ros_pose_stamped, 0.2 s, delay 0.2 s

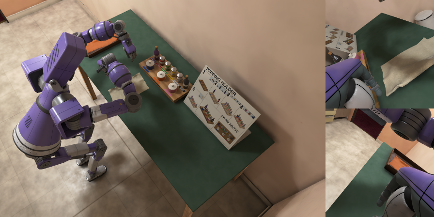R 409 102 111, 0 1 -100, 0 100 1, 11, tips 15 28 125, 15 65 125, 6 43 74, -10 40 66. L 609 100 111, 0 -1 -100, 0 100 -1, 16, tips 15 -25 125, 15 -69 125, 6 -43 74, -10 -40 66. Base. Camera 84 -971 1367, 31 42 -85, 79 -61 -1
right_pose: {position: {x: 0.4094, y: 0.1019, z: 0.1108}, orientation: {x: 0.001, y: 1.000, z: 0.003, w: 0.002}}
right_gripper: {position: 0.0107}
right_thumb: {thumb_x: 0.0152, thumb_y: 0.0283, thumb_z: 0.1247}
right_index: {index_x: 0.0150, index_y: 0.0647, index_z: 0.1254}
right_middle: {middle_x: 0.0065, middle_y: 0.0432, middle_z: 0.0743}
right_ring: {ring_x: -0.0098, ring_y: 0.0400, ring_z: 0.0657}
left_pose: {position: {x: 0.6086, y: 0.1003, z: 0.1111}, orientation: {x: 0.000, y: 1.000, z: -0.006, w: 0.000}}
left_gripper: {position: 0.0158}
left_thumb: {thumb_x: 0.0149, thumb_y: -0.0252, thumb_z: 0.1245}
left_index: {index_x: 0.0154, index_y: -0.0685, index_z: 0.1253}
left_middle: {middle_x: 0.0064, middle_y: -0.0435, middle_z: 0.0740}
left_ring: {ring_x: -0.0101, ring_y: -0.0405, ring_z: 0.0658}
base: {forward: 0.0000, left: 0.0000, turn_left: 0.000}

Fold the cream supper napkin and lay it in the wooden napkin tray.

right_pose: {position: {x: 0.4097, y: 0.1027, z: 0.1105}, orientation: {x: 0.001, y: 1.000, z: 0.002, w: 0.002}}
right_gripper: {position: 0.0105}
right_thumb: {thumb_x: 0.0151, thumb_y: 0.0284, thumb_z: 0.1247}
right_index: {index_x: 0.0148, index_y: 0.0655, index_z: 0.1255}
right_middle: {middle_x: 0.0064, middle_y: 0.0433, middle_z: 0.0735}
right_ring: {ring_x: -0.0099, ring_y: 0.0400, ring_z: 0.0658}
left_pose: {position: {x: 0.6090, y: 0.1011, z: 0.1108}, orientation: {x: 0.000, y: 1.000, z: -0.007, w: 0.000}}
left_gripper: {position: 0.0156}
left_thumb: {thumb_x: 0.0149, thumb_y: -0.0253, thumb_z: 0.1245}
left_index: {index_x: 0.0148, index_y: -0.0690, index_z: 0.1253}
left_middle: {middle_x: 0.0063, middle_y: -0.0433, middle_z: 0.0735}
left_ring: {ring_x: -0.0101, ring_y: -0.0399, ring_z: 0.0656}
base: {forward: -0.0014, left: -0.0195, turn_left: 0.000}
